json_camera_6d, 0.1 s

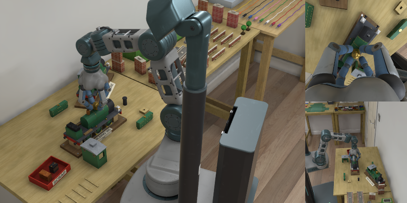R -219 8 1619, 1 80 61, 65 46 -61, 32, tips 0 -25 157, 26 0 158, 0 26 158, -26 0 157. Base. Camera 1121, -1 -80 -60
{"arm": {"position": [-0.219, 0.008, 1.619], "rotation": [0.764, -0.397, 0.509, 0.645, 0.457, -0.612], "gripper": 0.032, "thumb": [0.000, -0.025, 0.157], "index": [0.026, 0.000, 0.158], "middle": [0.000, 0.026, 0.158], "ring": [-0.026, 0.000, 0.157]}, "base": [0.000, 0.000, 0.000]}

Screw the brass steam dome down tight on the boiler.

{"arm": {"position": [-0.219, 0.008, 1.619], "rotation": [0.775, -0.389, 0.498, 0.632, 0.464, -0.621], "gripper": 0.021, "thumb": [0.000, -0.020, 0.157], "index": [0.021, 0.000, 0.158], "middle": [0.000, 0.020, 0.157], "ring": [-0.022, 0.000, 0.157]}, "base": [0.000, 0.000, 0.000]}
